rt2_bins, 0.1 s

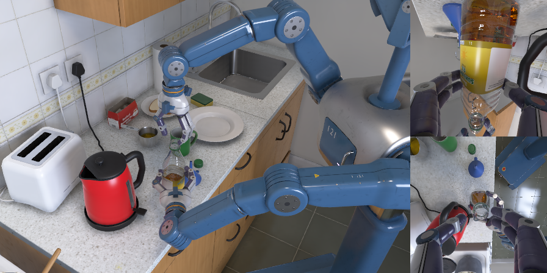R 609 -183 287, 1 0 -100, -72 69 -1, 44, tips 0 -31 146, 12 30 147, -12 30 147. L 607 -173 142, -18 -98 1, 98 -18 0, 64, tips 0 45 145, 12 -36 146, -12 -36 147. Camera 765 667 942, -23 -76 -61, -97 26 4

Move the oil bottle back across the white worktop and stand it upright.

0 128 128 124 128 128 128 184 128 129 128 128 127 128 128 127 128 128 128 128 128 128 128 155 128 128 128 128 128 128 128 128 128
